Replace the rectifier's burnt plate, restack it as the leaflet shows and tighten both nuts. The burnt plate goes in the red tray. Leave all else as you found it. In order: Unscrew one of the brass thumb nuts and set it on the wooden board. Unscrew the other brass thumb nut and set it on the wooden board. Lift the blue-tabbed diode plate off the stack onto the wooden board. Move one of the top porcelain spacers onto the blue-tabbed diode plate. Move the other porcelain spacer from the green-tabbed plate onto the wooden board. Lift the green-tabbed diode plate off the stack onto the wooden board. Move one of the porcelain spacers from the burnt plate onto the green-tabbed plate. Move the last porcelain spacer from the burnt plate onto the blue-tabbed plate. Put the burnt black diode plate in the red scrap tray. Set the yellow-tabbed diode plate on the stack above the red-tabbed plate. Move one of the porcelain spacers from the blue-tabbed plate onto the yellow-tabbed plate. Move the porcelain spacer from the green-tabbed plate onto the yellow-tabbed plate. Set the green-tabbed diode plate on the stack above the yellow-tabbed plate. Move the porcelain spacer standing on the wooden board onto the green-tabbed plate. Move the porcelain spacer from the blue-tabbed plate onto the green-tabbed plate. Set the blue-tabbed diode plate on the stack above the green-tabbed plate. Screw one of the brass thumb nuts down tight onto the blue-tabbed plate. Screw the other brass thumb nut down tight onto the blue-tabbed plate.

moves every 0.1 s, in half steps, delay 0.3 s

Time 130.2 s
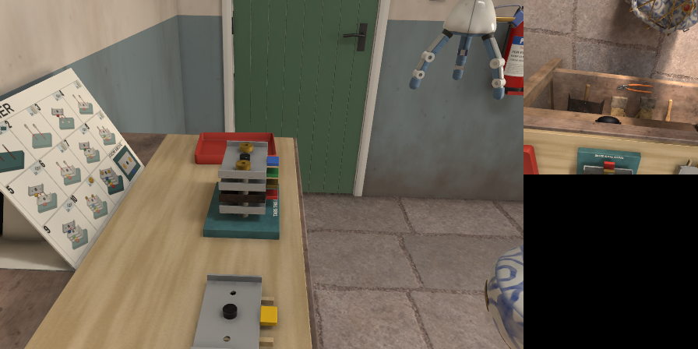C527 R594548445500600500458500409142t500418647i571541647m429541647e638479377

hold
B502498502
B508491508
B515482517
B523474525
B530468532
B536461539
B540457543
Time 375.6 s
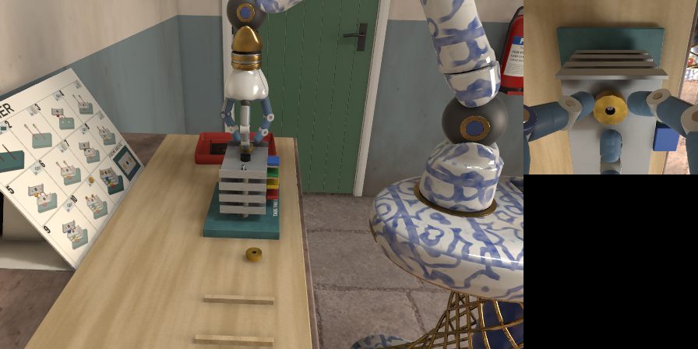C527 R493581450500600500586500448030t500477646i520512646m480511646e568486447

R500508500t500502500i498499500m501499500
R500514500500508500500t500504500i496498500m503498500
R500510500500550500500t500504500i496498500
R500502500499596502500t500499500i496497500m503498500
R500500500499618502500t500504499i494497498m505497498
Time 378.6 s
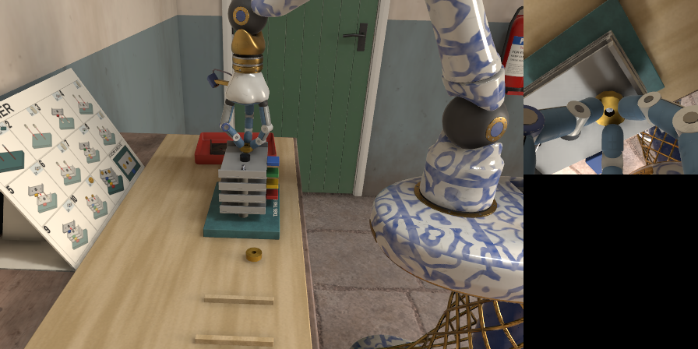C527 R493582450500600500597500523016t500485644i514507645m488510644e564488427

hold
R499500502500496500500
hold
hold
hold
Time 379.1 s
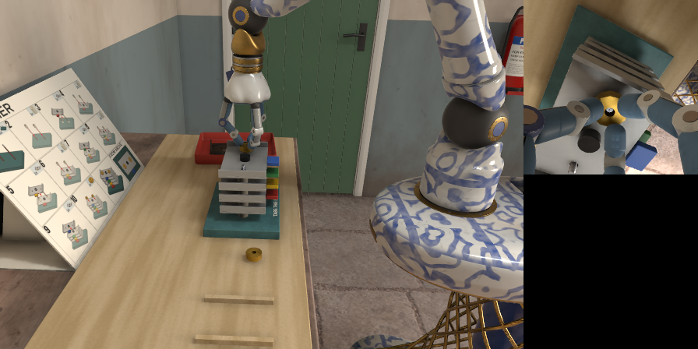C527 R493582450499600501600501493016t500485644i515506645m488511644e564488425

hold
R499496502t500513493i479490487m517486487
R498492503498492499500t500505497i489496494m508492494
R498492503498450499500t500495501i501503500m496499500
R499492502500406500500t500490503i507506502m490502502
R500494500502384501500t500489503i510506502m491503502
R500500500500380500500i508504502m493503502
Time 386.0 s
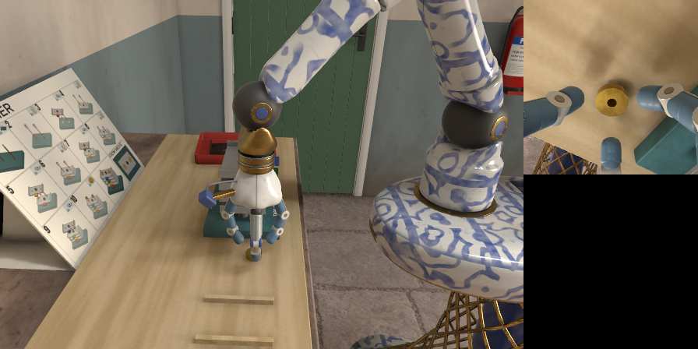C527 R499610399500600500497500600048t500468647i528516647m473516646e558494413

R500512500t500505500i496497500m504498500
R500504500t500505500i496497500m504498500
Rt500505500i496497500m504498500
Rt500505500i495498500m504498500
Rt500505500i495498500m504498500
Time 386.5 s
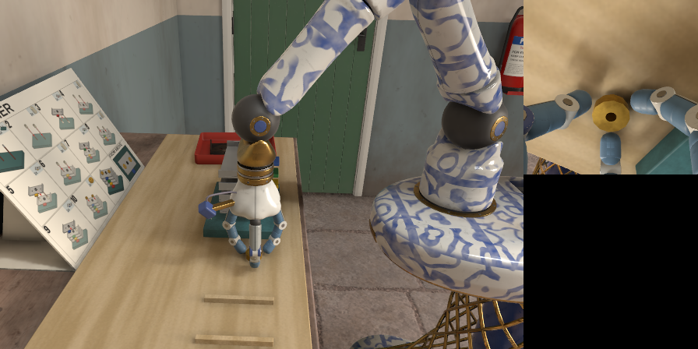C527 R499615399500600500498500600034t500476647i522512647m478513646e556496412

Rt500500499i499500500m504498500
Rt500503498i496497497m504498498
Rt500508496i490493494m510494495
Rt500512495i485491492m513492493
R500498500
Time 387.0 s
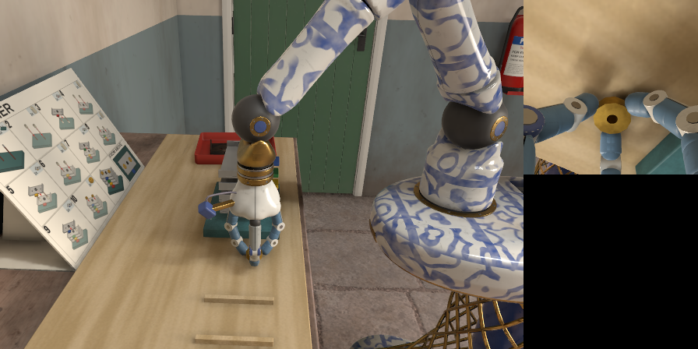C527 R499615399500600500497500600026t500480647i519511647m482511647e556496412

R500494500
R500486500500492500500m513494494
R500472500500454500500
R500458500500412500500
R501452503500394500500t500511495m514493493
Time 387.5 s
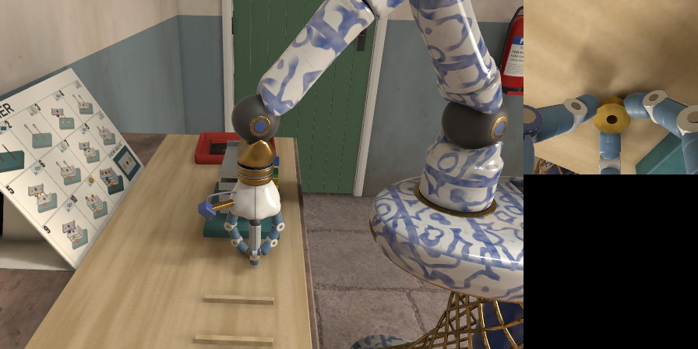C527 R499614399500600500497500600023t500481646i517510646m483509646e557496413

R499450504500388500500t500512495i484490492m515492492
R499452504500390500500
R498454506500390500500
R498454506501390498500
R497452508501388498500
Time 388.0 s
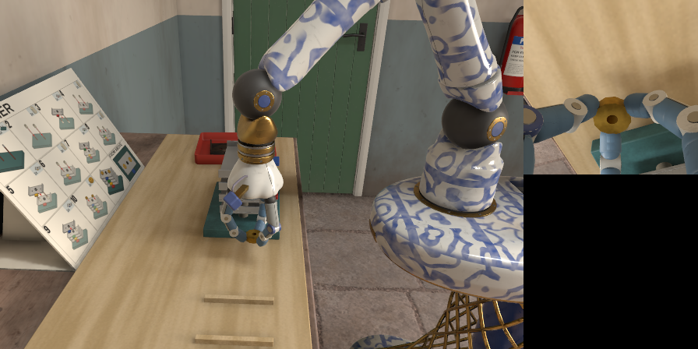C527 R499603399500600500423500564023t500481646i518510646m483510646e561491421

R498452511500388500500
R497456515500388500500
R496456519500388500500
R495458521501388498500
R496462524503390499500
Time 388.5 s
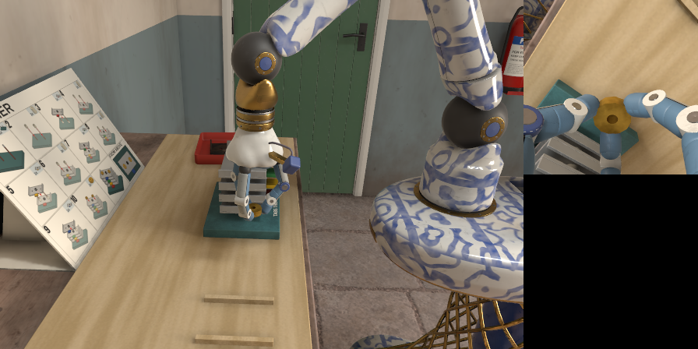C527 R498590402499600500406499467023t500481646i518510646m483509646e565487429

R494464530502388501500
R494470534500388500500
R493476539501390498500
R491484542501390498500
R488492545500386500500
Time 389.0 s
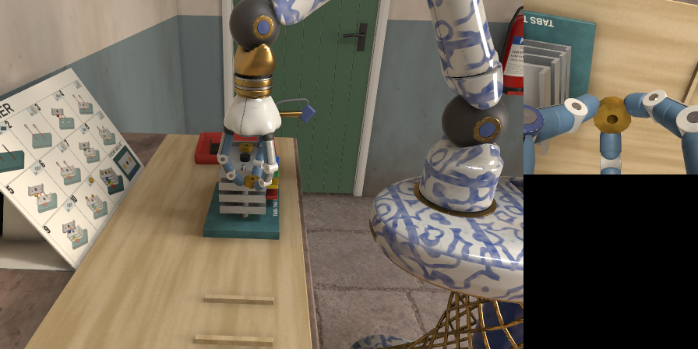C527 R497580409499600500482500402023t500481646i518510646m483509646e568486435

R490502547500388500500
R492506543502392501500
R494510537502406501500
R495510528502428501500
R497506515500460500500
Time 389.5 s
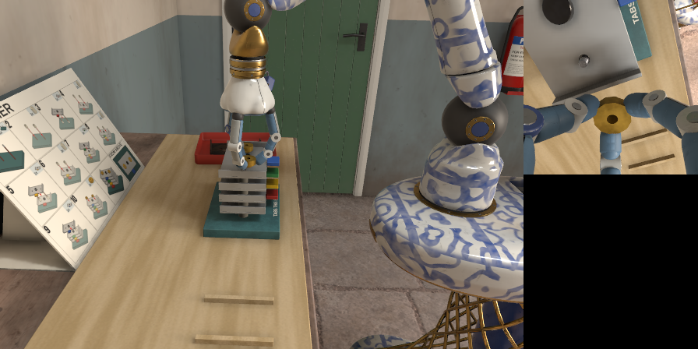C527 R494577420500600499575499434023t500481646i518510646m483509646e568486442

R499502504500486500500
hold
hold
R499498502500500500500
hold
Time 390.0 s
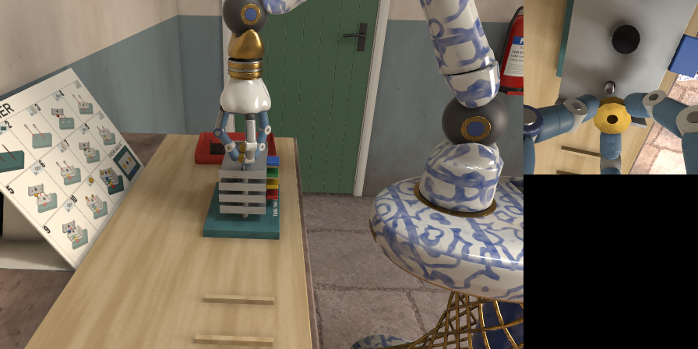C527 R493579425500600500596500473023t500481646i518510646m483509646e567487444

Ri484489491m515493492
hold
hold
R499502504
R496506509
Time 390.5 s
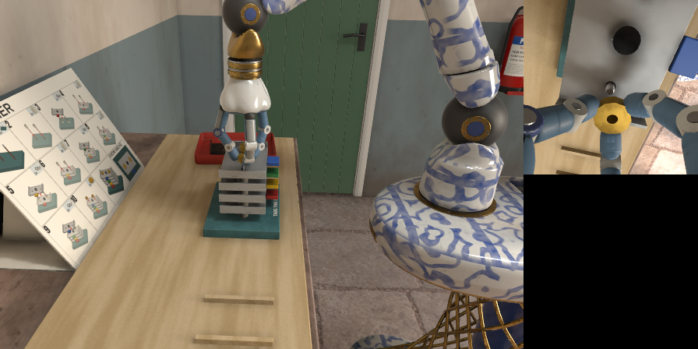C527 R493579425500600500596500473023t500481646i518510646m484510646e567487444

R494508513
R494506513
R497508508
R501510503
hold
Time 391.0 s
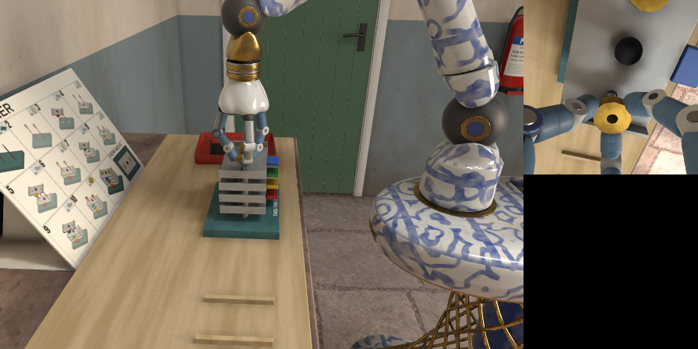C527 R492580427500600500596500473023t500481646i518509646m484510645e566487445

R501504498
hold
hold
hold
R500502500
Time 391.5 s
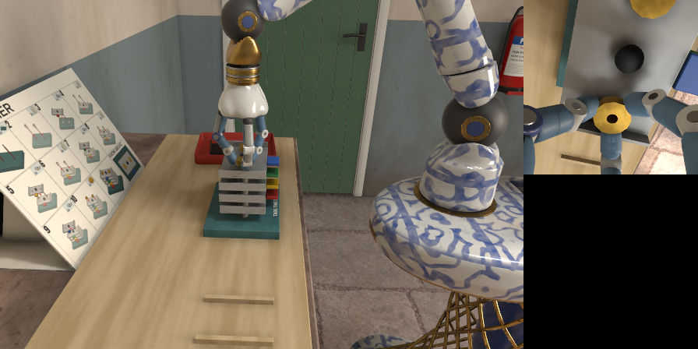C527 R492582428500600500596500473023t500481646i518509646m484510645e565488445

R500502500500508500500
R501502503500546500500t501513494i483491491m514493493
R501500503500588500500
R501500503500608500500
R502500504500614500500
R503498502500614500500
